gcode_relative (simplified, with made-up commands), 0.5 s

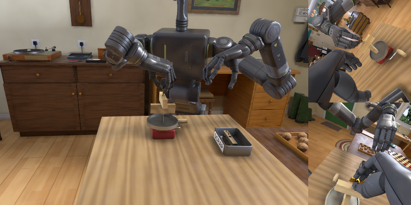R 523 55 950, -33 12 -94, -34 91 24, 5, tips 15 34 124, 22 53 125, 3 55 125, -12 48 122, -27 50 110. L 486 241 973, 30 -6 -95, -25 96 -14, 63, tips 15 -8 124, 21 -85 126, 4 -85 125, -13 -86 122, -27 -87 110. Base. Camera 1227 259 1153, -89 -30 -34, -33 94 3

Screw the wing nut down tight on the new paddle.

T1 G91 G1 X-0.1 Y-1.1 Z0.8 A-0.1 B0.1 C-0.5 S0.0
T1 M100 (thumb) -1.4 -3.4 0.4
T1 M100 (index) -0.4 1.5 0.9
T1 M100 (middle) 0.2 1.9 0.9
